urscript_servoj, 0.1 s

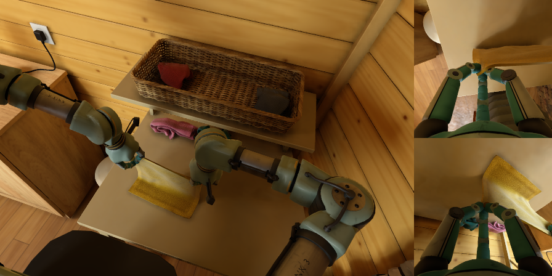R joints 95 33 -99 114 110 -90 24, 480 -100 185, 16 9 -98, 8 99 10, 0, tips 0 -6 147, 4 8 148, -5 4 148. L joints 113 32 -126 119 100 -64 -142, 479 136 176, 22 -8 -97, 38 -91 16, 0, tips 0 6 147, 8 -6 147, -4 -3 147. Torso joints 348. Base. Camera 118 -174 874, 60 13 -79, 29 -95 7
servoj([1.6629, 0.5694, -1.7355, 1.9837, 1.9123, -1.5739, 0.4179]) # right
rq_move(255) # right
set_thumb([0.000, -0.006, 0.147]) # right
set_index([0.004, 0.008, 0.148]) # right
set_middle([-0.005, 0.004, 0.148]) # right
servoj([1.9664, 0.5568, -2.1981, 2.0736, 1.7368, -1.1165, -2.4793]) # left
rq_move(255) # left
set_thumb([0.000, 0.006, 0.147]) # left
set_index([0.008, -0.006, 0.147]) # left
set_middle([-0.004, -0.003, 0.147]) # left
set_torso([0.348])
set_base([0.000, 0.000, 0.0000])

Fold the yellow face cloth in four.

servoj([1.6233, 0.5583, -1.7347, 1.9235, 1.8803, -1.5638, 0.3666]) # right
rq_move(152) # right
set_thumb([0.000, 0.029, 0.119]) # right
set_index([-0.035, -0.020, 0.101]) # right
set_middle([0.036, -0.021, 0.101]) # right
servoj([1.9198, 0.5509, -2.1969, 2.0122, 1.7142, -1.1025, -2.5169]) # left
rq_move(154) # left
set_thumb([0.000, -0.030, 0.118]) # left
set_index([-0.032, 0.018, 0.104]) # left
set_middle([0.036, 0.021, 0.102]) # left
set_base([0.000, 0.000, -0.0003])
